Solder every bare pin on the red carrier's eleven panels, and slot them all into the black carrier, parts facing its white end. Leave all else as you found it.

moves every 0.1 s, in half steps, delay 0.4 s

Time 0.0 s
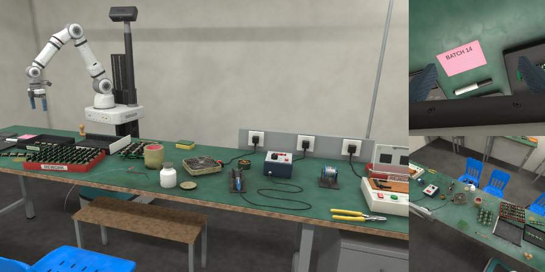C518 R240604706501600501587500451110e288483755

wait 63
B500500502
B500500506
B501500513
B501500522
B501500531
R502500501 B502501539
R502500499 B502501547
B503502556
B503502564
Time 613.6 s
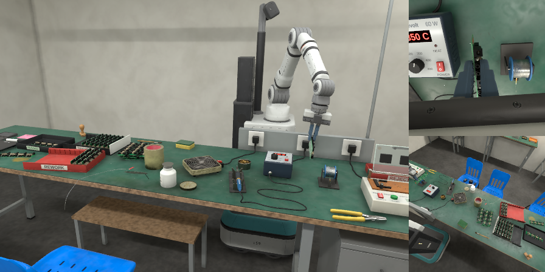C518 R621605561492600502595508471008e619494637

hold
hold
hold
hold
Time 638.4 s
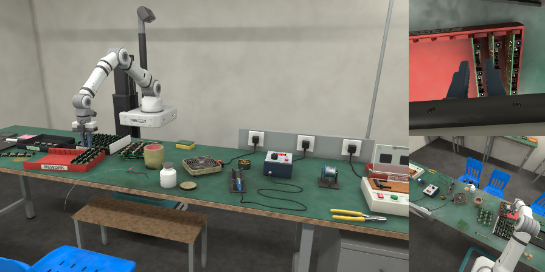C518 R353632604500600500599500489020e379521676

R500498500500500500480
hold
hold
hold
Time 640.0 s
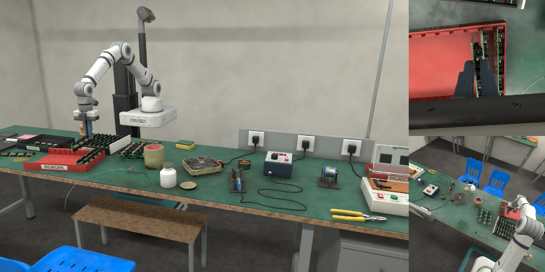C518 R357613605500600500599500487008e384511683

R607490532501514498500
R607490534501514498500
R603490533501514498500
R588492526500512500500
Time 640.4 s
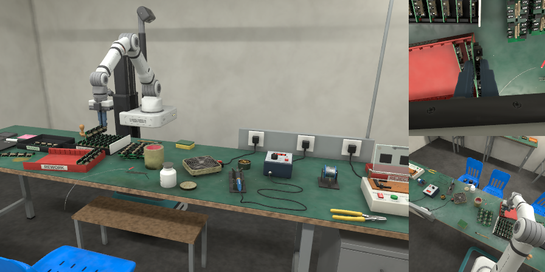C518 R376604611500600500598500478008e394500691

R567494521500510500500
R537498510
R512498503
hold
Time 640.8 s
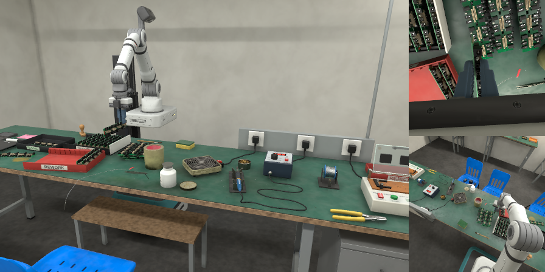C518 R399602619500600500595500468008e405493697

hold
hold
hold
hold
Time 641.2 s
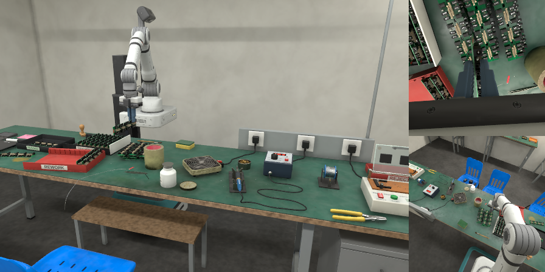C518 R408601622500600500593500464008e409492700

hold
hold
hold
hold
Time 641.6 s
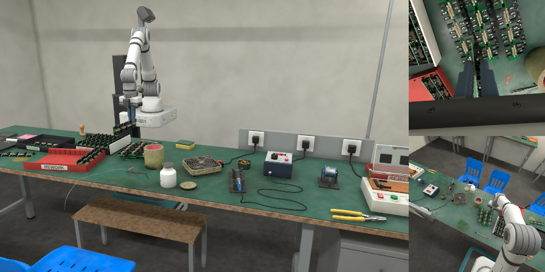C518 R408601622500600500593500464008e409492700

B501500500
B503500500
B507500500
B511500501
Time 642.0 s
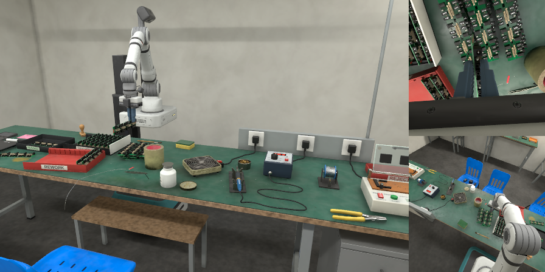C518 R408601622500600500593500464008e409492700

B514500501
B517500501
B521500502
B525500502
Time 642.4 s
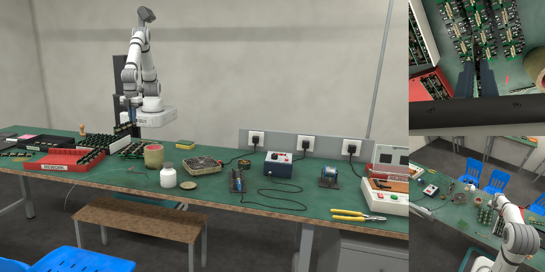C518 R409601621500600500593500464008e410492699

B528500503
B531500504
B534500505
B537501505
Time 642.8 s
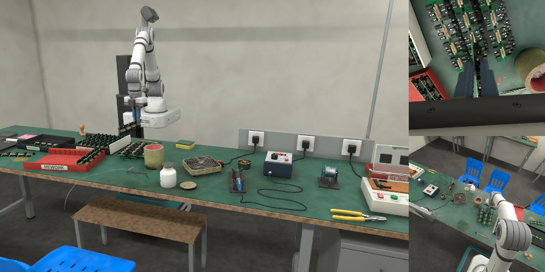C518 R416601619500600500593500464008e417492697

B540501506
B543500505
B545500505
B547500505
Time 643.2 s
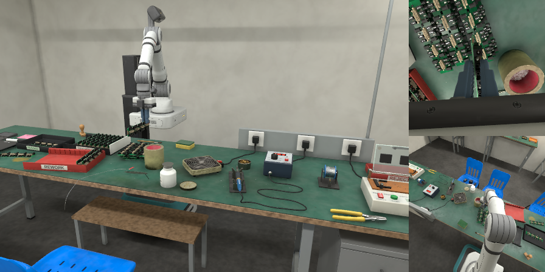C518 R429601614500600500593500464008e429492693

B550501506
B552501506
B553501505
B555501505
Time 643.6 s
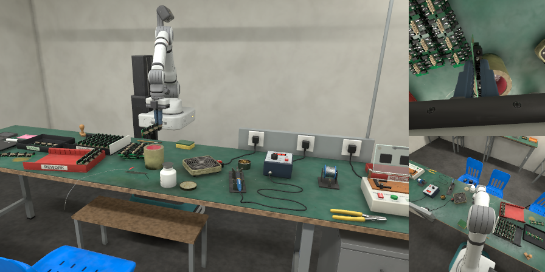C518 R447601609500600500594500465008e447492687

B556501504
B557501504
B558501504
B559501503
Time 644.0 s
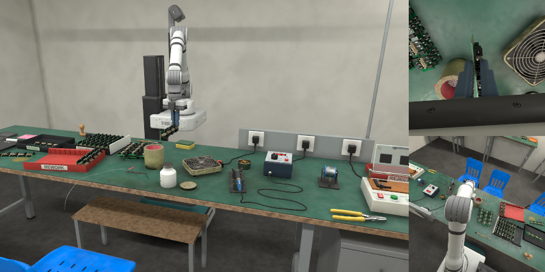C518 R469601602500600500594500466008e468492680

B560501503
B560501502
B560500502
B560500502
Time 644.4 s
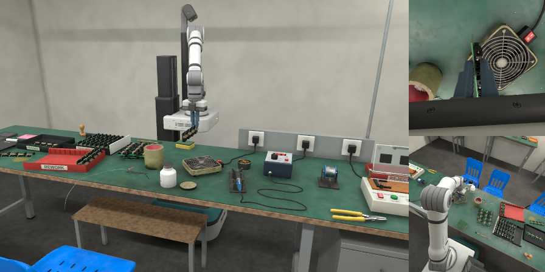C518 R494601595500600500594500467008e492492673

B560500503
B559500503
B558501503
B557501504
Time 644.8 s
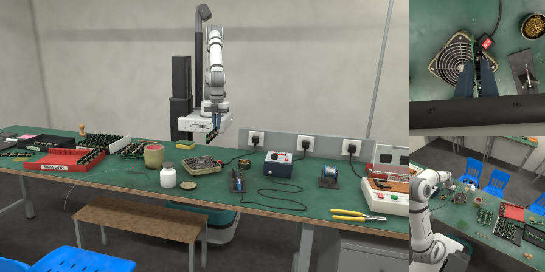C518 R520601588500600500595500468008e517492666

B555501502
B554501501
B552501501
B550501501
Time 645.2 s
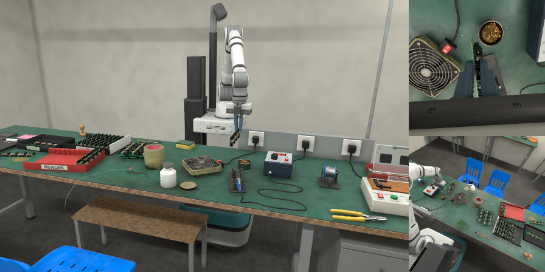C518 R545601581500600500595500469008e542492659

B549501501
B547501500
B544501499
B541501499
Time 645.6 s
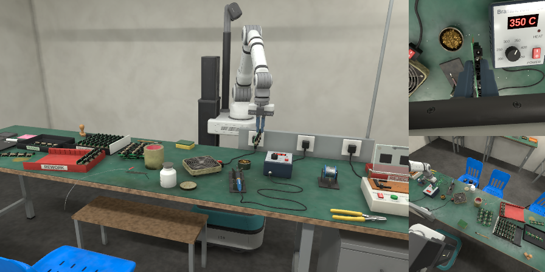C518 R569601574500600500595500470008e565492652

B538501500
B536501500
B533501499
B529501499
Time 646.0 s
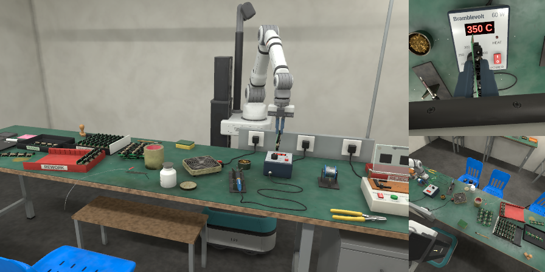C518 R590601569500600500595500470008e585492647

B526501498
B523501498
B520501497
B516501498
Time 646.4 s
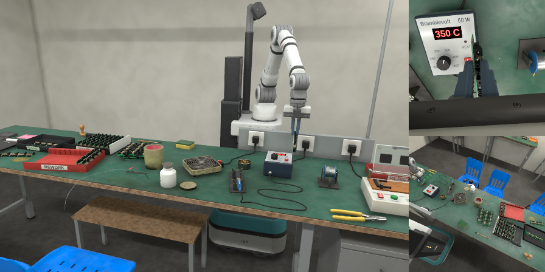C518 R606601565500600500596500471008e600492643

B512501498
B509501498
B506501498
hold
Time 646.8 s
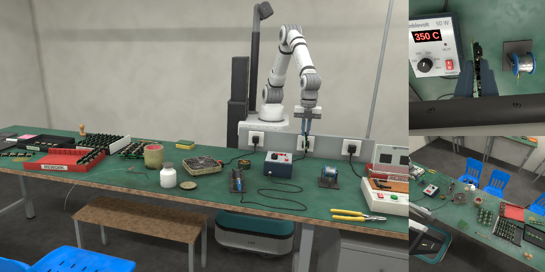C518 R616601563500600500596500471008e610492641

hold
B500500500
hold
hold
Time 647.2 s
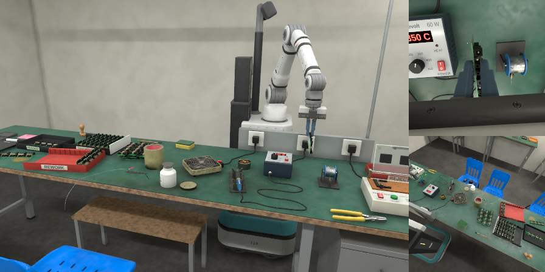C518 R620601562500600500596500471008e614492640

hold
hold
hold
hold
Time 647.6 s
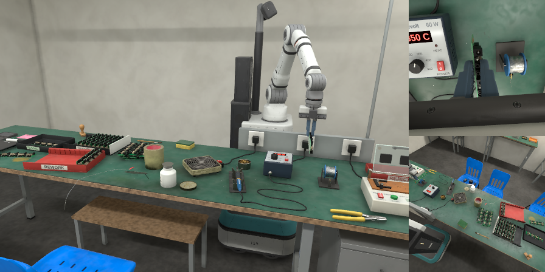C518 R620601562500600500596500471008e614492639

hold
hold
hold
hold
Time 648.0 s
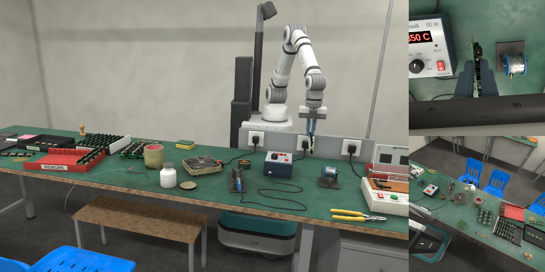C518 R620601562500600500596500471008e614492639

hold
hold
hold
hold
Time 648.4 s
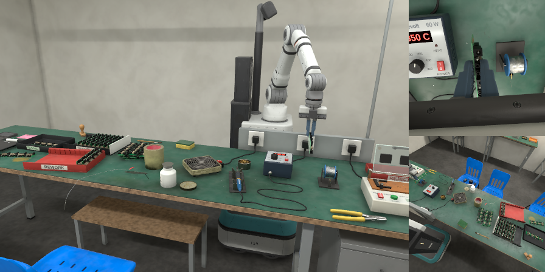C518 R620601562500600500596500471008e614492639

hold
hold
hold
R505526495
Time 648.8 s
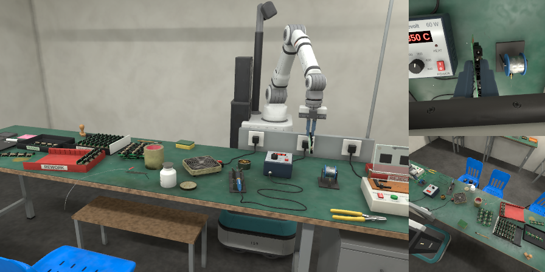C518 R620601562500600500596500471008e614492639

R511554491
R516576486
R517584484
R514576485
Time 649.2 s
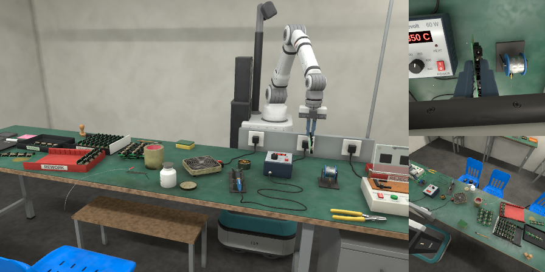C518 R620601562500600500596500471008e614492639

R511558489
R507530496498502499500
hold
R500498500500500500500
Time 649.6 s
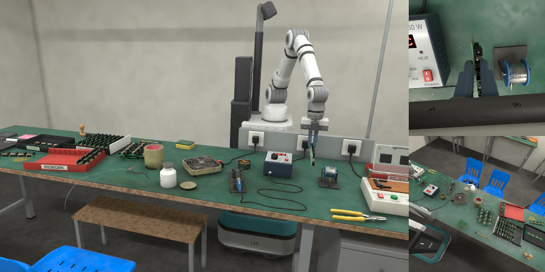C518 R623616559500600500596500471008e616498631

hold
hold
hold
hold
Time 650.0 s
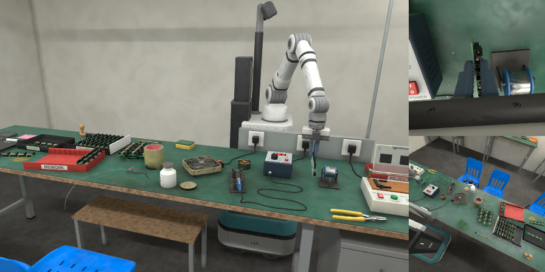C518 R624624558500600500595500470008e617502626

hold
hold
hold
hold
